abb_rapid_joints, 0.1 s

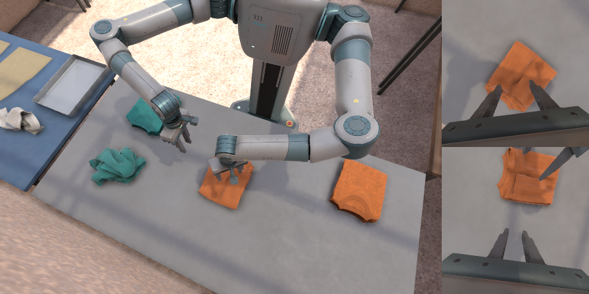R joints 94 43 -98 111 88 -77 -21, 584 -187 128, 7 9 -99, 100 -1 7, 37. L joints 94 16 -105 91 93 -75 118, 618 21 88, 1 0 -100, 69 -73 1, 77. Torso joints 693. Base. Camera 863 145 979, -35 -21 -91, -39 92 -6
T_ROB_R: MoveAbsJ [93.8,42.8,-98.5,111.2,88.4,-77.4,-21.2], vmax, fine, tool0;
T_ROB_R: g_MoveTo 36.8;
T_ROB_L: MoveAbsJ [94.2,16.1,-105.3,91.2,93.3,-75.4,117.5], vmax, fine, tool0;
T_ROB_L: g_MoveTo 76.7;
Set_torso [692.8];
Set_base [0.0,0.0,0.0];

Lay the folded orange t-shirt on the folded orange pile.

T_ROB_R: MoveAbsJ [93.9,42.8,-98.5,111.2,88.4,-77.5,-21.1], vmax, fine, tool0;
T_ROB_L: MoveAbsJ [95.3,18.6,-105.4,95.2,93.6,-75.8,94.9], vmax, fine, tool0;
T_ROB_L: g_MoveTo 73.2;
Set_torso [691.7];
